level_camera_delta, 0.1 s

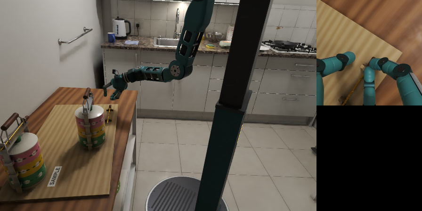R -249 563 1125, -48 86 17, 87 46 18, 19, tips 0 -35 152, 8 5 153, -7 4 153. Base. Camera 652, 2 48 88, 100 -5 0

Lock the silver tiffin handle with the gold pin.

R501505500496500494499t500500500i499500500m501500500 B500500500
